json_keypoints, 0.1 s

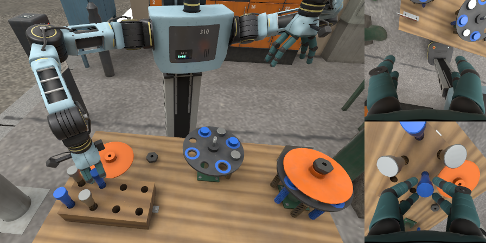R 473 -395 897, 0 0 -100, -93 -36 0, 27, tips 18 -22 131, 19 22 131, -19 22 131, -19 -21 131. L 329 271 1162, 0 0 -100, 0 -100 0, 112, tips 19 66 131, 19 -66 131, -19 -66 131, -19 66 131. Base. Camera 845 -198 1441, -70 15 -69, 19 98 2
{"right": {"points": [473.0, -395.7, 1016.8, 494.9, -386.9, 896.8, 451.0, -404.0, 896.7], "thumb": [18.4, -21.7, 131.4], "index": [18.6, 21.6, 130.9], "middle": [-18.6, 21.8, 130.8], "ring": [-18.6, -21.4, 130.6]}, "left": {"points": [329.1, 271.5, 1282.3, 329.0, 205.5, 1162.3, 329.0, 337.2, 1162.2], "thumb": [18.6, 66.1, 131.0], "index": [18.6, -66.1, 131.1], "middle": [-18.6, -66.1, 131.0], "ring": [-18.6, 66.1, 131.0]}, "base": [0.0, 0.0, 0.000]}

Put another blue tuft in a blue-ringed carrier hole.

{"right": {"points": [473.7, -396.7, 1017.0, 491.8, -389.5, 897.0, 455.5, -403.7, 897.0], "thumb": [18.4, -16.7, 129.9], "index": [18.6, 15.6, 129.4], "middle": [-18.6, 15.9, 129.3], "ring": [-18.6, -15.9, 129.1]}, "base": [0.1, -0.1, 0.000]}
